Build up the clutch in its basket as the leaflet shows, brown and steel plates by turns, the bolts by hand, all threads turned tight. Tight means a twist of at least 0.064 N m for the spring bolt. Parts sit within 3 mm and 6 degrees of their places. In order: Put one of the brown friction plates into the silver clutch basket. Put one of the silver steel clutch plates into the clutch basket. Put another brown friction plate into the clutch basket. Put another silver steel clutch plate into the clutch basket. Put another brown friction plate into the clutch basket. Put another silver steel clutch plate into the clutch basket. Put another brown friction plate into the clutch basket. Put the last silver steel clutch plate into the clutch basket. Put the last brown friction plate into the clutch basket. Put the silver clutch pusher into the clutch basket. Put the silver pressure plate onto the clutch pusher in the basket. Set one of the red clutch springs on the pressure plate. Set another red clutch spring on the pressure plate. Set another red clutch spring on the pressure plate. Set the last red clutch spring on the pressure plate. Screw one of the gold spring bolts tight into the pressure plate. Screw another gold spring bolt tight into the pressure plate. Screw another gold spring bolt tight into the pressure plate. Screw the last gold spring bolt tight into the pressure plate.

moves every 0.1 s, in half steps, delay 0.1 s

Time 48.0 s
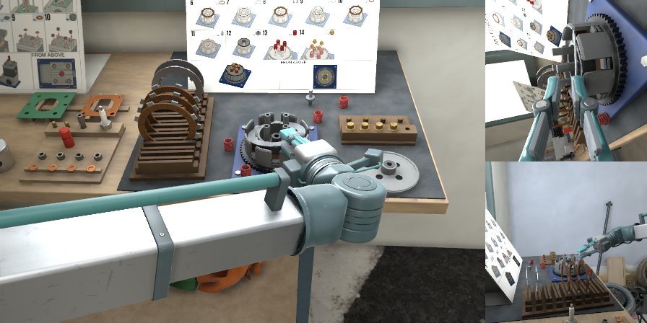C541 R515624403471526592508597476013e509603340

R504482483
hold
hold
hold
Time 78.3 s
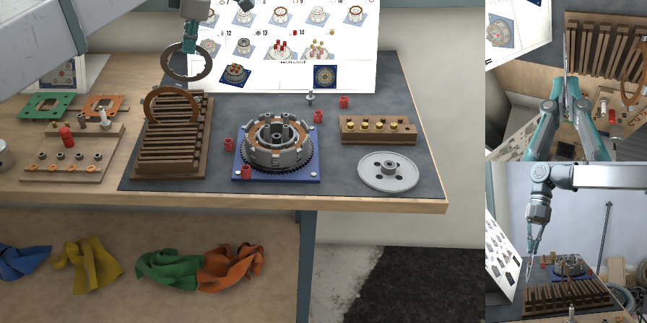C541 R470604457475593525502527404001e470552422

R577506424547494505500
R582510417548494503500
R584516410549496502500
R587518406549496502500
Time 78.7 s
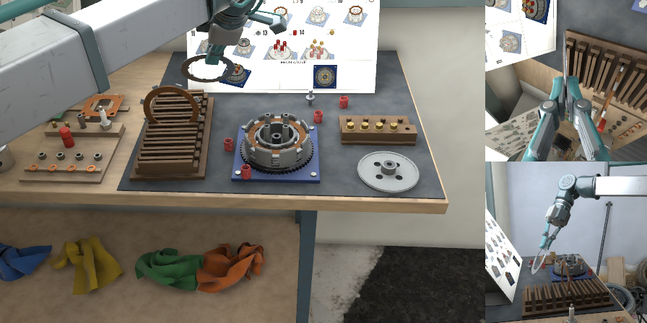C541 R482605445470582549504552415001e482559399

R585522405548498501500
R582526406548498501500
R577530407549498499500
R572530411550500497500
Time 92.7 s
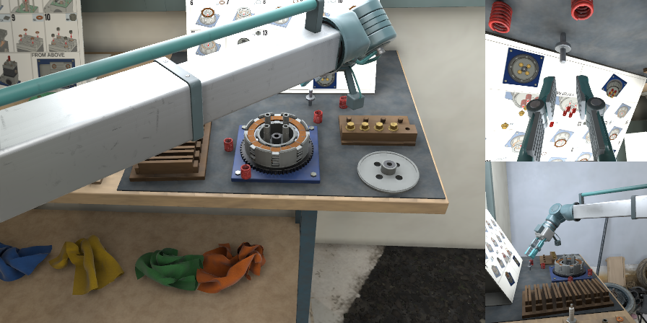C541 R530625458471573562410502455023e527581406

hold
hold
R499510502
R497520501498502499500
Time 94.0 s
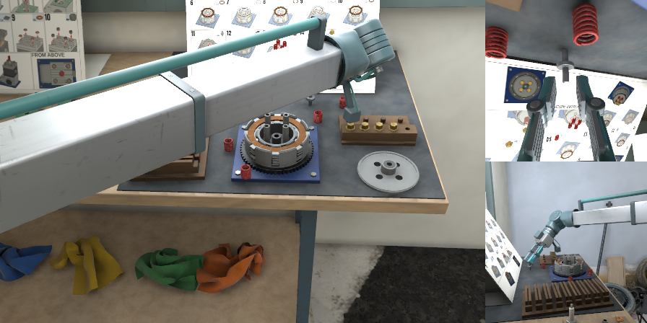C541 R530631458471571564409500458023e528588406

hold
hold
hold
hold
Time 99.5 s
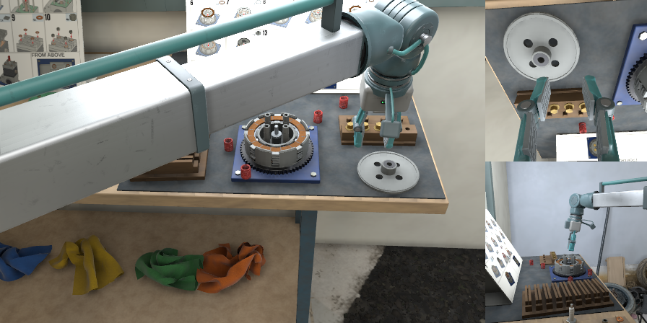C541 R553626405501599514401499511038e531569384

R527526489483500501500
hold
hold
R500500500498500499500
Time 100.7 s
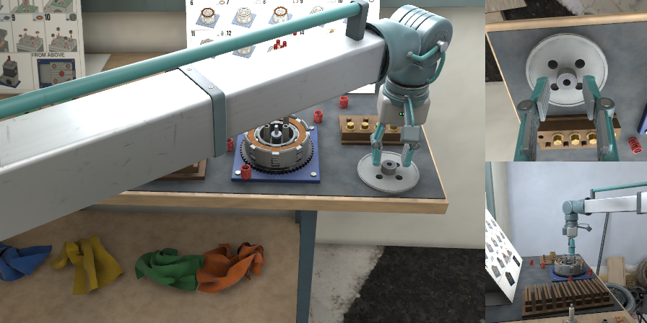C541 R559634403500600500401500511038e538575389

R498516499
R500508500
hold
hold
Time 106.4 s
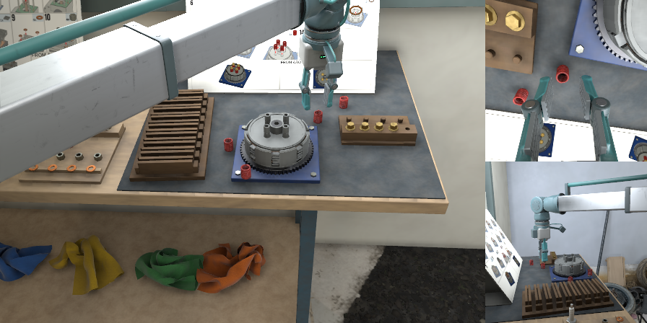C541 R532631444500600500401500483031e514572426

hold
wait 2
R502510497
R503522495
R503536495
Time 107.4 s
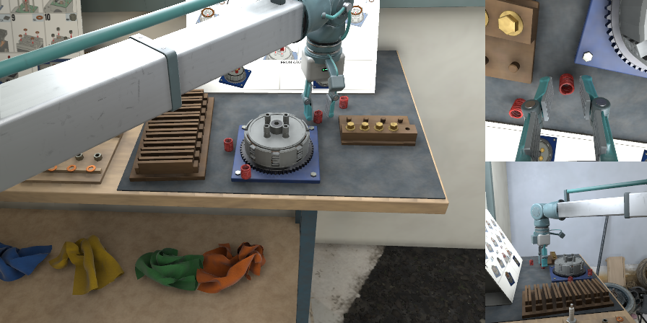C541 R532637444500600500401500483031e515578426

hold
hold
R500500500500498500483
hold
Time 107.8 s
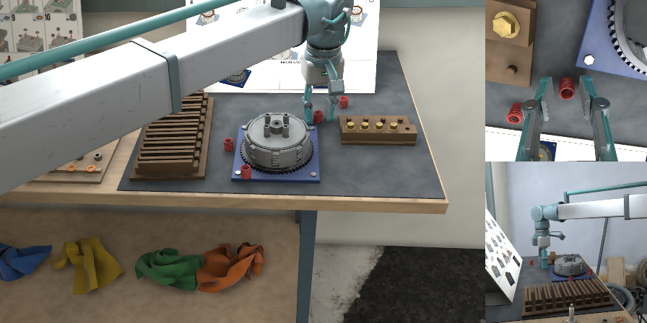C541 R532639444500600500401500483031e515580426

hold
hold
hold
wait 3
R498476499
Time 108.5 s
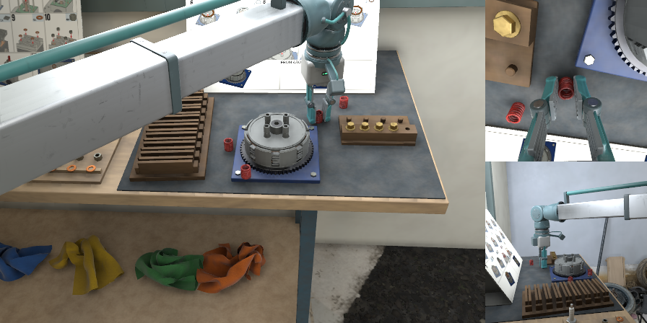C541 R532639444500600500402500482018e515580426

R495452497500496500500
R482430488500484500500
R463422476500472500500
R443426459500464500500
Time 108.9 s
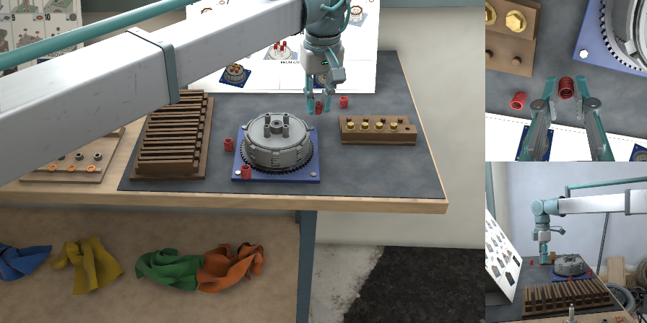C541 R531631443500600500403500478018e514574425

R427428447500460500500
R417438437500460500500
R412446434500460500500
R415458436500460500500
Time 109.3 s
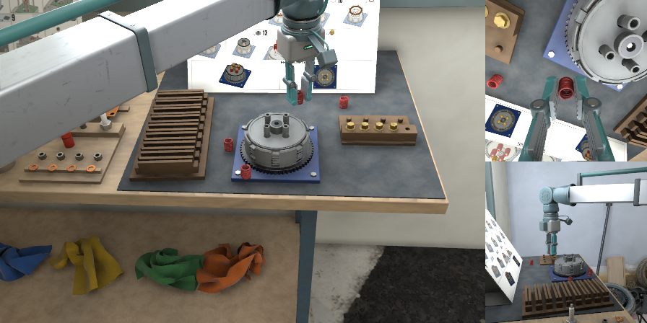C541 R519619434500600500410500457018e504564417

R422472441500460500500
R442488454500468500500
R461502469500476500500
R479506484500486500500
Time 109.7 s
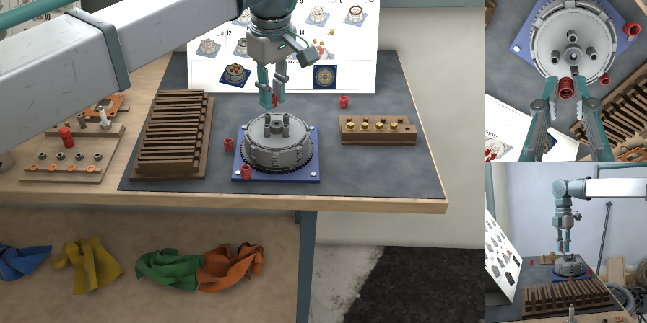C541 R507615425501600501421501439018e491559407

R492506494
hold
hold
R502506501497500501500
R503512499
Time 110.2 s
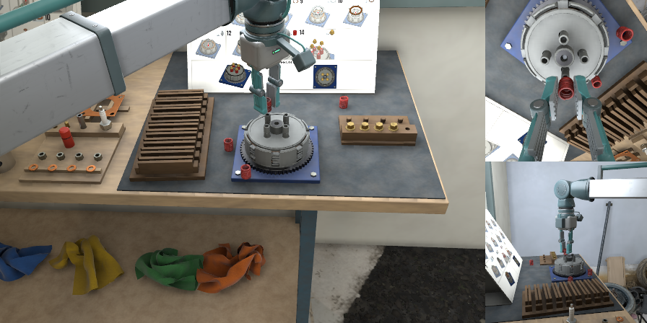C541 R505616423500600501424501435018e488559405

R502522501
R502528501
R502532501
R500532500
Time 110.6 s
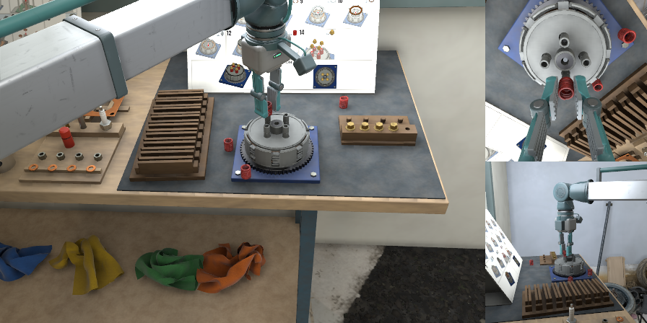C541 R506619423500600499424500435018e489562405

R500526500
R500518500500500500510
R500508500500500500507
hold
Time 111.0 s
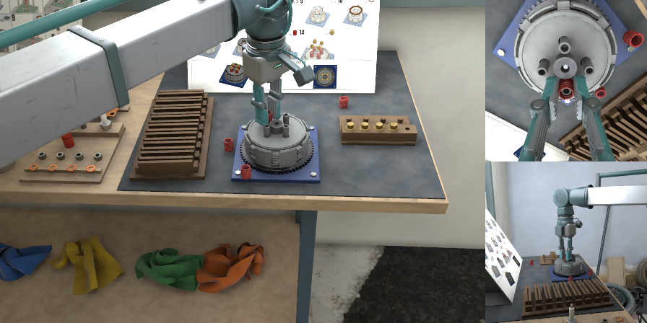C541 R506623423500600499424500435018e489566406

hold
hold
hold
R500478500
R503460502500500500506
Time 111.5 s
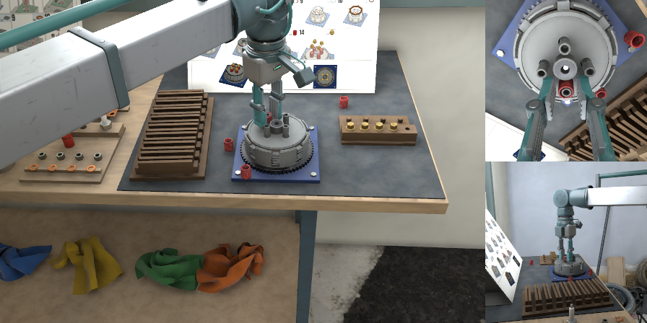C541 R506624423500600499424500435025e489566405

R517452514
R538462530
R565484551
R587500568
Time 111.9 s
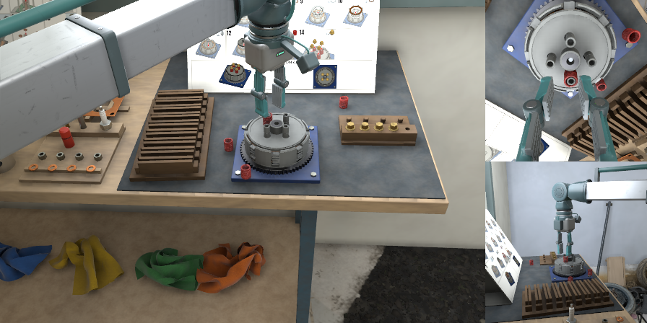C541 R508617425500600499424500435031e491561407

R599514578
R604524582
R604532582502502501500
R603538580
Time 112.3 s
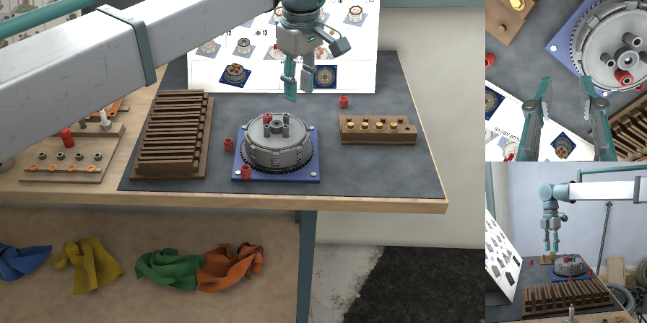C541 R523618437500600499424499435031e506561419

R601544579
R596548576
R579548562
R558544546
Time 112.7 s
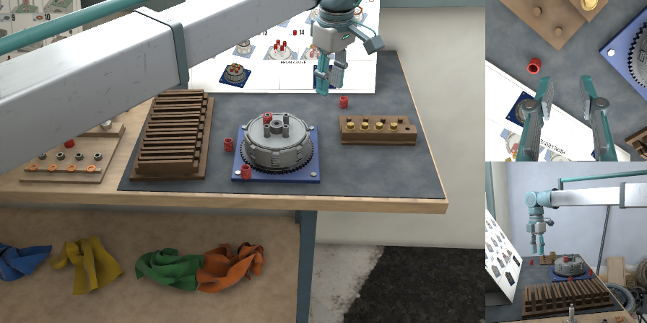C541 R540625450499600500423499436031e523568433

R534532525
hold
hold
hold
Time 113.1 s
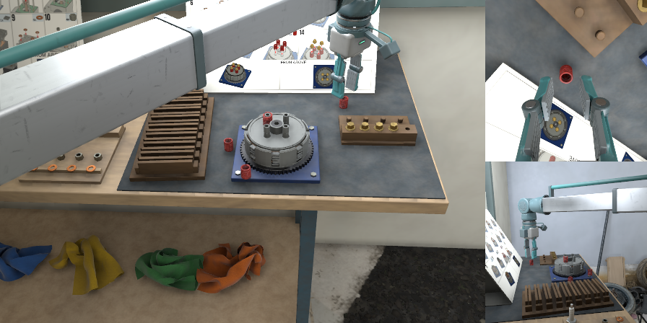C541 R548631456499600500423499436031e530573439

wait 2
R500510500
R498520499
R499534497
R500540500
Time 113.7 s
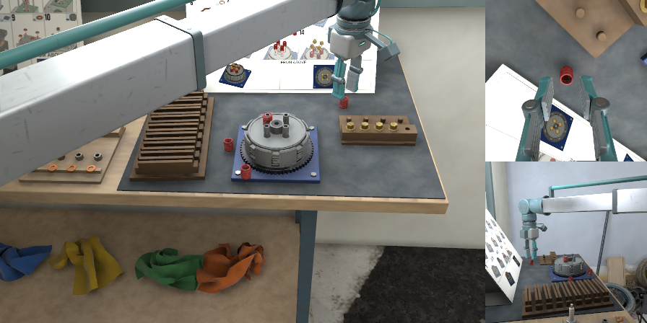C541 R547632456500600500423500436031e530574438

R500534500
R500524500
hold
R500504500
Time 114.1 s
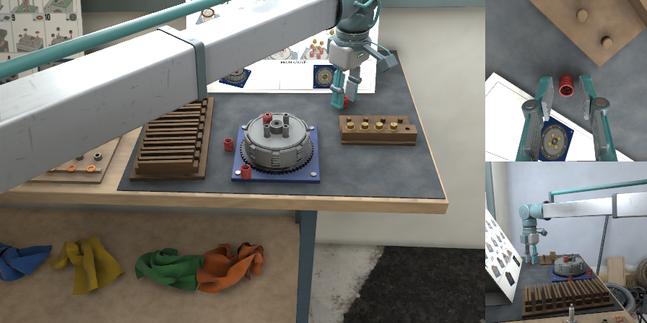C541 R547638456500600500423500436031e530579438

hold
R500500500499500497484
hold
hold
R500500500500500500500
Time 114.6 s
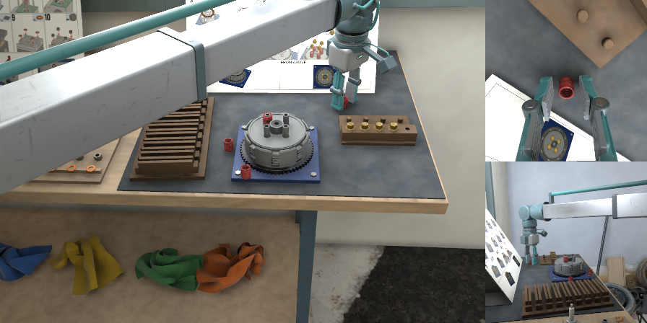C541 R547639456500600500423500436028e530580438

hold
hold
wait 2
R498476499
R494452494
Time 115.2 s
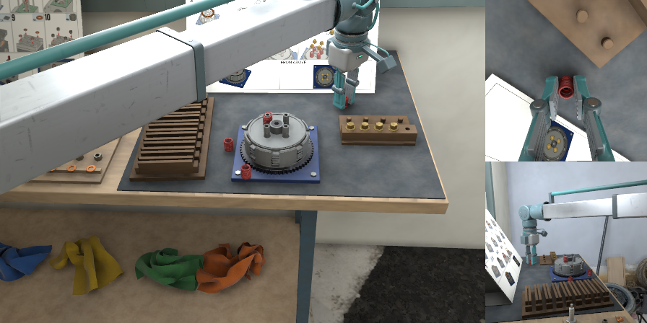C541 R547638456500600500423500436018e530580438

R481430475
R462426453
R442432428
R430440415
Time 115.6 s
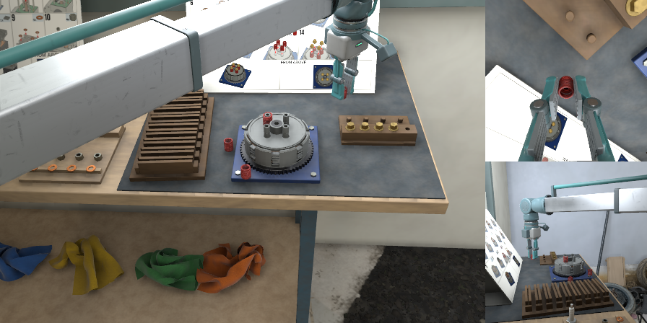C541 R545629453501600500423500436018e527571435

R422450405
R420456403
R420462401
R418468400499498502500
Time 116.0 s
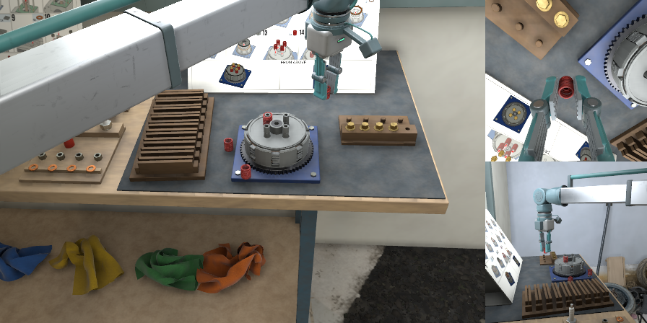C541 R533620438501600500423501436018e515563420

R420474401
R424480408
R437492425
R455502446
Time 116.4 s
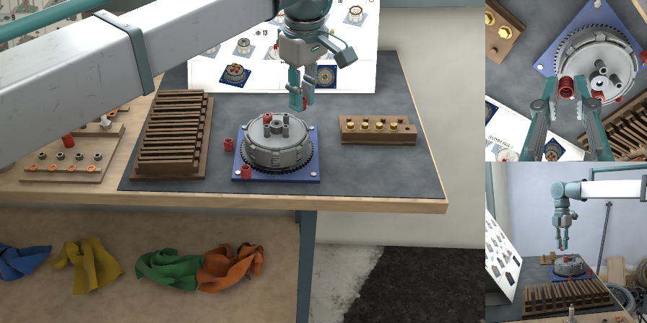C541 R519615422500600500424500435018e501559404

R473506468
hold
hold
hold
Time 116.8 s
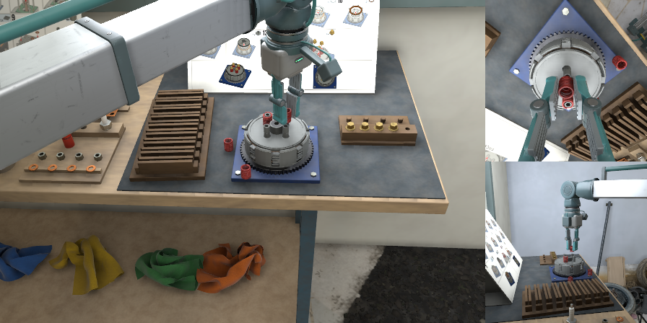C541 R513616414500600500424500435018e495559397

hold
R500508500502500501500
R500514500502502501500
R500522500
R500526500
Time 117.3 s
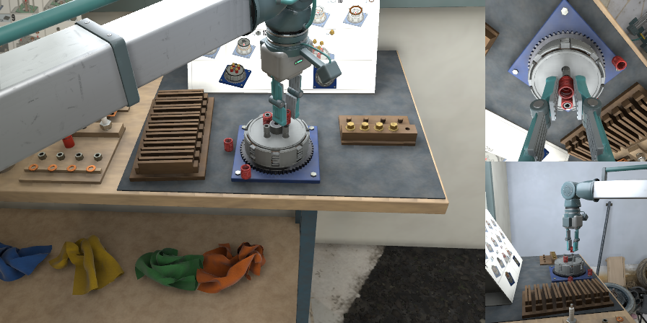C541 R513617414500600500424500435018e496560397

R500530500
R500532500
R500526500
R500518500500500500507
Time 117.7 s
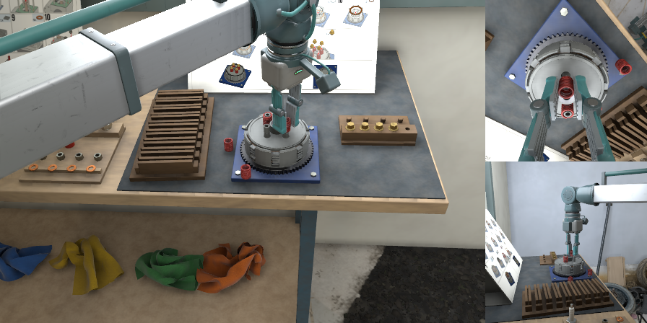C541 R513621414500600500423500436018e496564397

hold
R500504500
hold
hold
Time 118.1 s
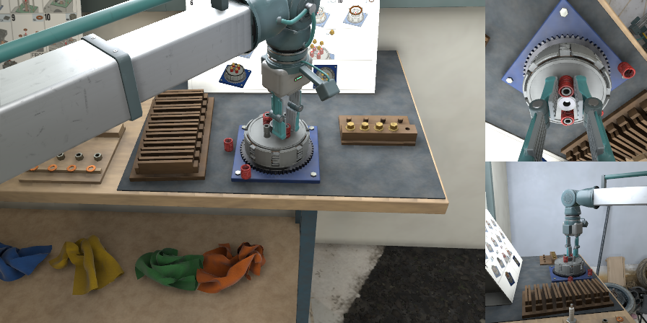C541 R513623414499600500423500436023e496566397

hold
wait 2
R500480500
R500462500500498500506
R498458496500490500500
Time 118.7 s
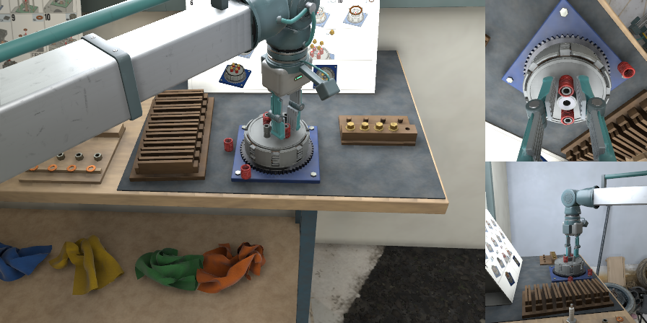C541 R513622414500600500423500436025e496566397

R494468494500478500500
R492482490500468500500
R491488489500458500500
R488490485500454500500
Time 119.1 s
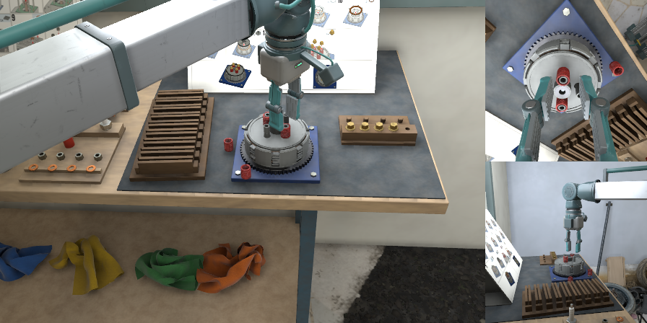C541 R513617413500600500432500427031e495561396

R485492483500450500500
R483492482500450500500
R481494482500450500500
R479498481501452498500
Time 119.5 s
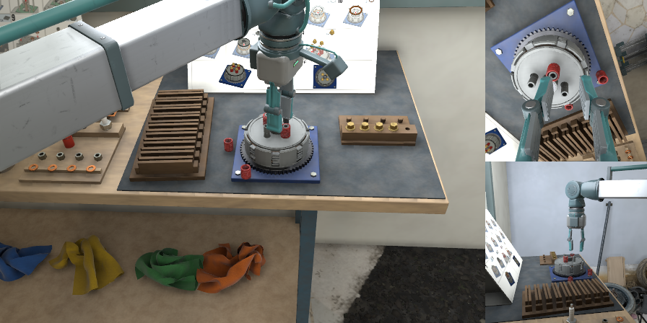C541 R510616411500600500455500411031e493559394

R477500480501452498500
R476504479500450500500
R474506481500450500500
R473510482500450500500
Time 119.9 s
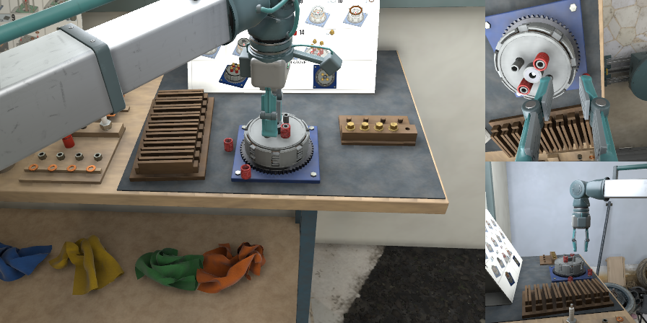C541 R506616407500600501482501402031e489559390

R473512482500452500500
R475514483500452500500
R475516483500450500500
R476520486500450500500
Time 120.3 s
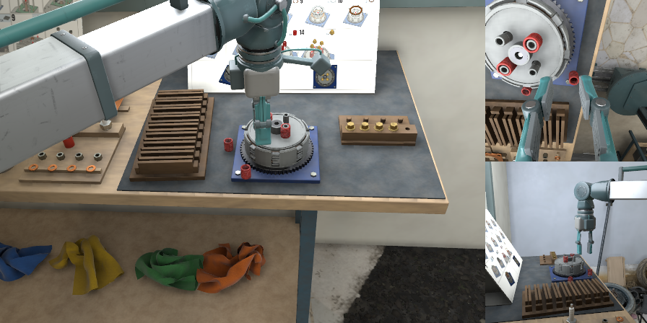C541 R502618404500600501510501400031e485561387

R474522488500450500500
R478524490498452499500
R479526491498452499500
R481526492500452500500
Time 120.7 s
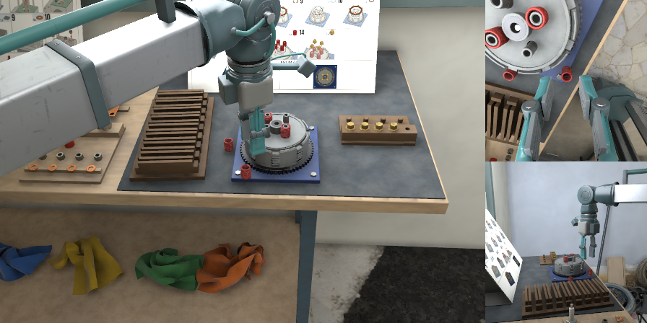C541 R498621402500600500538500407031e481564385

R483528493500452500500
R486530496500460500500
R489534498500470500500
R493526500500482500500
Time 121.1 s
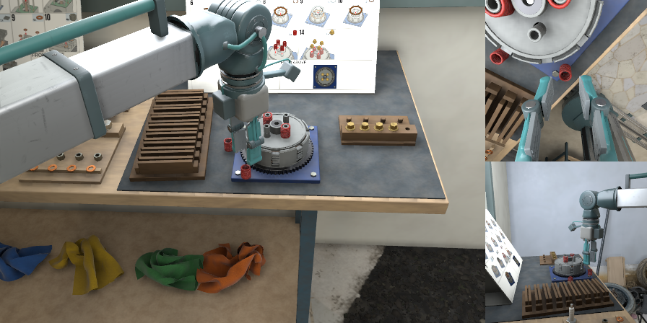C541 R495626401500600500560500420031e478567384

R496514499
hold
hold
hold
R502510501
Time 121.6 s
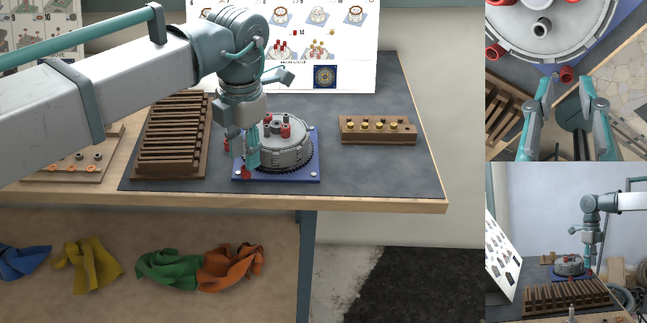C541 R495629401500600500565500424031e477570384

R504522501500502500500
R504536501
R503540499
R500534500
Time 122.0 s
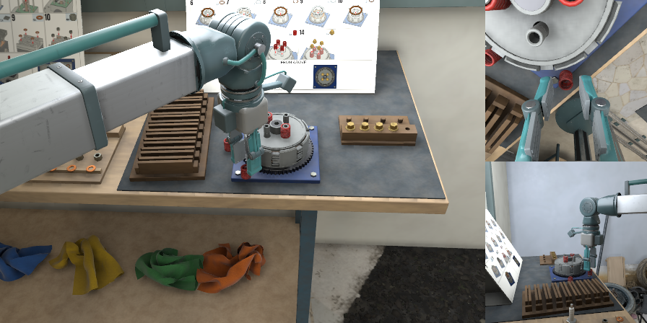C541 R495632401500600500564500423031e477573384

R500522500
hold
hold
hold
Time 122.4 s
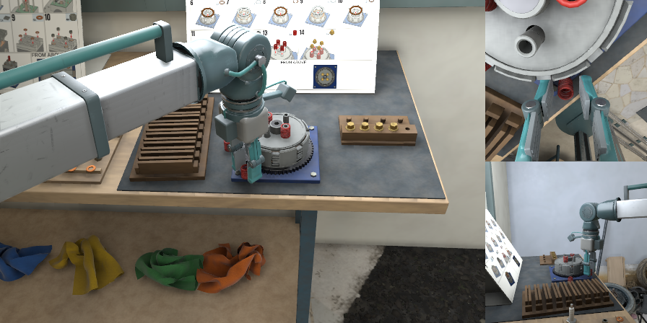C541 R495636401500600500564500423031e478577384

R500500500500500500484
hold
hold
hold
hold
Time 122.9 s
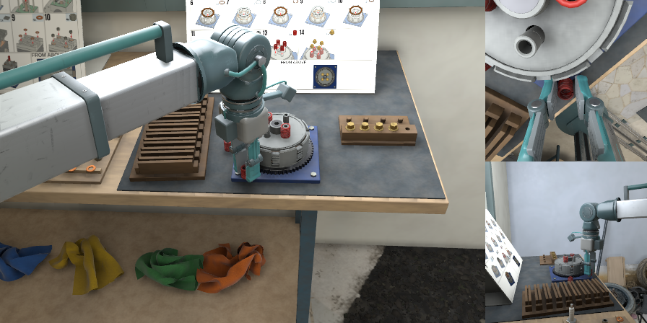C541 R495636401500600500564500423017e478577384

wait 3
R500474500
R501448503
R509416516
R519402532
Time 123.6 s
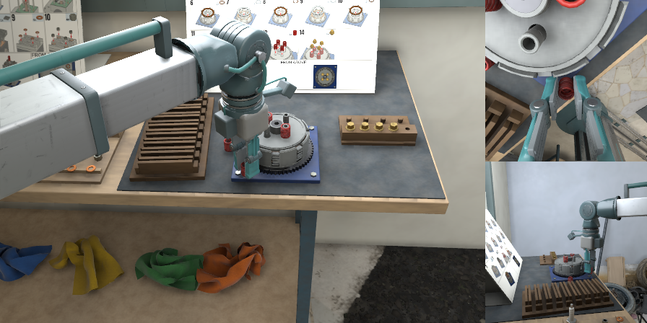C541 R495633402500600500564500423017e478574384

R537408553500498500500
R548426565
R547458563
R538482552
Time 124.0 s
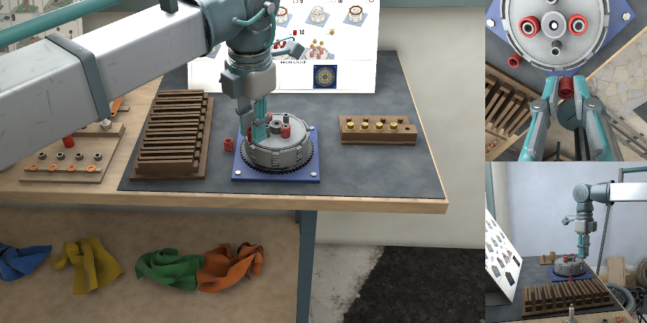C541 R500618408500600500564500423017e482561391

R523498530
R510500514
hold
hold
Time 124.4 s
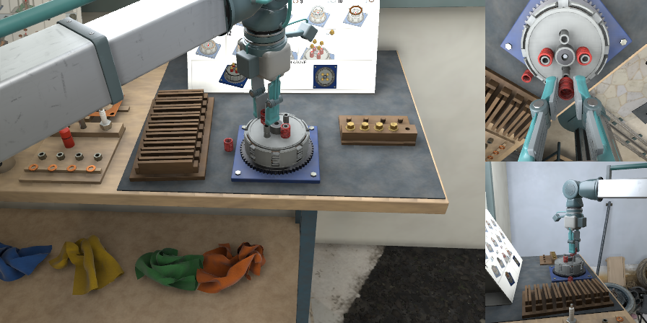C541 R505616415500600500565500424017e487559397

R500506500
R502512501
R502522501
R502528501
R500532500
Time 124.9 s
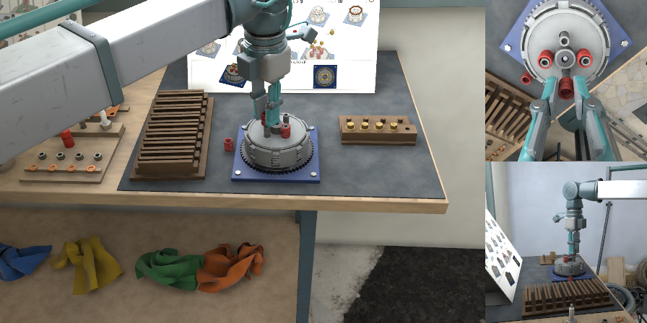C541 R505617415500600500565500424017e488561397

R500532500
R500526500
R500518500499500502507
hold
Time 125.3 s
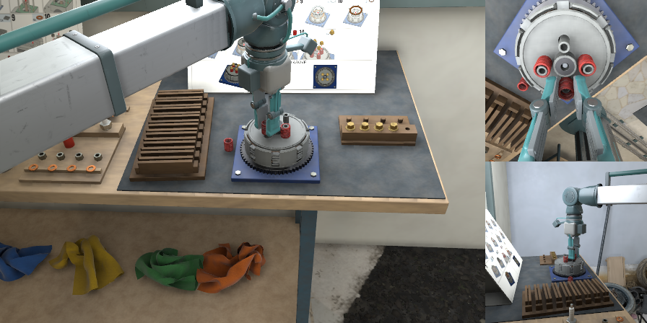C541 R505623415500600500565500424017e488565397

hold
hold
hold
hold
R500476500500502500500
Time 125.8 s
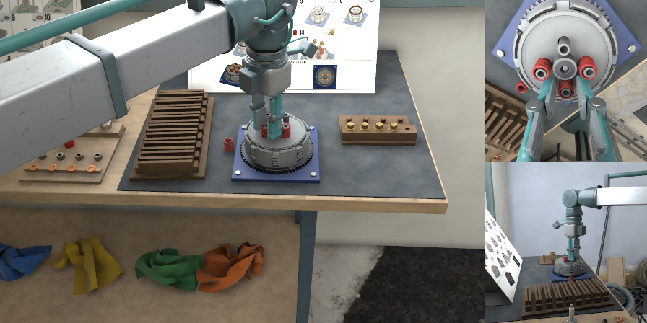C541 R505624415499600500565500424025e488566398

R498454499500506500506
R493446500498518499500
R487454498498532499500
R479472503500542500500
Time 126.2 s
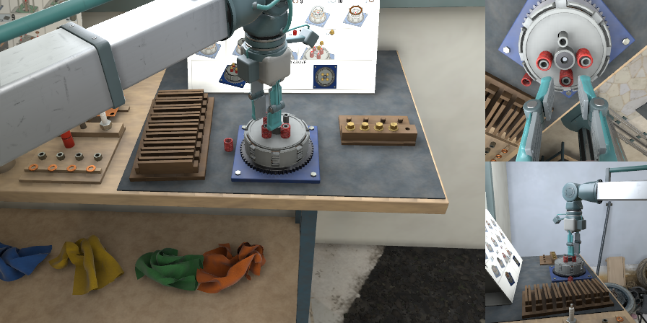C541 R505617415500600500560500420031e488561397

R469484506500548500500
R461500512500550500500
R452514518500550500500
R447530525500550500500
